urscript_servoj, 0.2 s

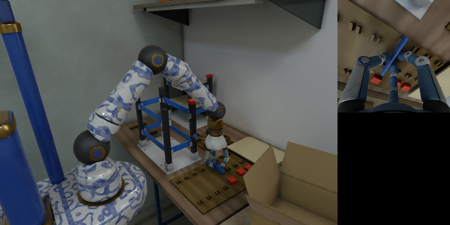R joints -2 40 -11 101 12 40 -15, 533 -53 24, 0 0 -100, 100 -1 0, 22, tips 0 -19 147, 16 10 147, -17 9 146. Torso joints 574. Base. Camera -59 -692 649, 47 79 -40, 84 -53 -7
servoj([-0.0324, 0.7003, -0.1939, 1.7679, 0.2017, 0.6912, -0.2672])
rq_move(216)
set_thumb([0.000, -0.019, 0.147])
set_index([0.016, 0.010, 0.147])
set_middle([-0.017, 0.009, 0.146])
set_torso([0.574])
set_base([0.000, 0.000, 0.0000])

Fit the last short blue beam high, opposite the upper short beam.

servoj([-0.0285, 0.7010, -0.1902, 1.7723, 0.2045, 0.6837, -0.2716])
set_base([0.000, 0.000, 0.0002])
